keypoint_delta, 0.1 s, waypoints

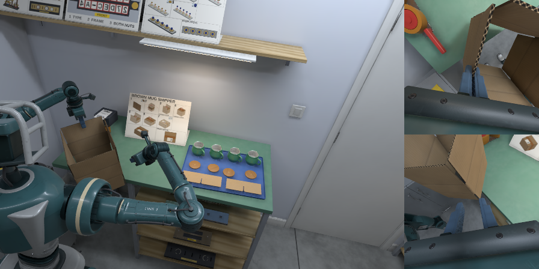R -225 806 879, -58 67 46, 62 0 78, 30. L -530 791 1080, 8 99 6, 52 1 -85, 3. Base. Camera 1104, 6 59 81, 100 -10 0

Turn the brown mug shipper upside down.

R499501499502500502502498502 L505505507483502493490502486 B500500500
